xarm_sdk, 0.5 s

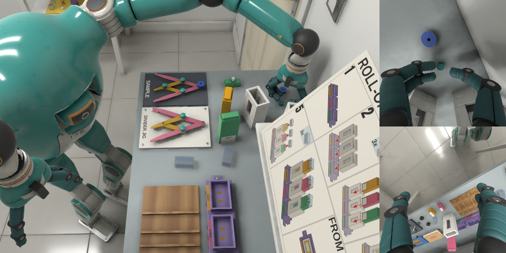R 340 -278 210, 0 0 -100, 0 100 0, 126, tips 0 -75 146, 12 74 147, -12 74 147. L 637 380 21, 0 0 -100, 99 -11 0, 23, tips 0 21 130, 12 -20 131, -12 -19 131. Base. Camera 707 -352 823, -29 50 -81, 87 49 -1
right.set_servo_cartesian([340.2, -278.0, 210.1, 180.0, 0.0, 180.0])
right.set_gripper_position(850)
right.move_thumb(0.0, -74.9, 145.6)
right.move_index(11.5, 73.6, 146.7)
right.move_middle(-11.5, 73.6, 146.7)
left.set_servo_cartesian([636.6, 380.3, 21.1, -179.9, 0.2, 83.9])
left.set_gripper_position(157)
left.move_thumb(0.0, 21.0, 129.8)
left.move_index(11.5, -19.5, 130.5)
left.move_middle(-11.5, -19.2, 130.9)
base.move(0.0, 0.0, 0.0)

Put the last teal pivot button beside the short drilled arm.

left.set_servo_cartesian([636.2, 379.0, 1.7, -179.9, 0.2, 83.9])
left.set_gripper_position(159)
left.move_thumb(0.0, 21.6, 130.2)
left.move_index(11.5, -19.8, 130.5)
left.move_middle(-11.5, -19.1, 130.8)
